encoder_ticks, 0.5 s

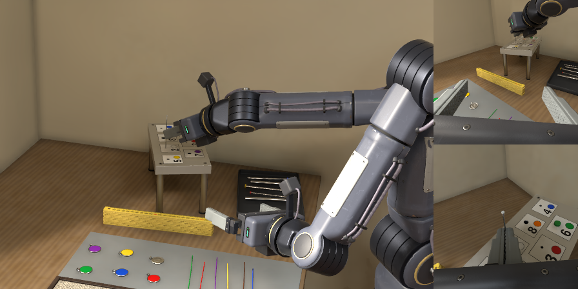R joints -63 75 -40 44 -26 35 60, 646 266 161, 87 13 -47, 15 -99 0, 1. L joints 70 -8 -7 141 84 76 19, 316 375 140, 97 -17 -17, -20 -97 -15, 110. Torso joints 375. Camera -488 1219 760, 66 -64 -39, -68 -73 6
1331,2903,1594,2549,1758,2450,2728,1,2848,1961,1967,3648,3009,2915,2266,110,375

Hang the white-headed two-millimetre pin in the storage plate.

1329,2914,1586,2561,1756,2434,2743,0,2847,1961,1967,3648,3010,2914,2266,110,375
